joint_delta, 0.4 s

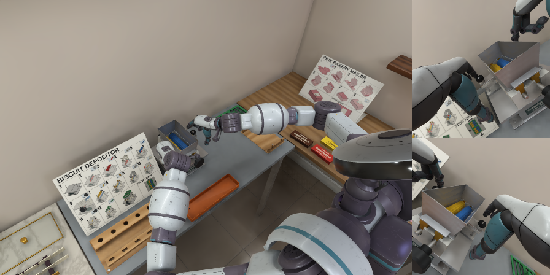R joints 74 42 -76 106 24 -60 64, 773 -83 1025, 28 4 -96, 94 17 29, 74, tips 21 -6 153, 21 123 154, 8 55 93. L joints 48 36 -44 108 19 -66 42, 759 130 1008, 29 -5 -96, -94 14 -29, 78, tips 21 6 153, 17 -129 152, 9 -54 93. Torso joints 555. Base. Camera 28 563 2052, 50 -47 -73, -66 -75 4

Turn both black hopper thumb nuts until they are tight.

R500498500498500499499501t500500500i500500500m500500500 L475519502549496490505497t500500500i506507503m500500500 B500499498
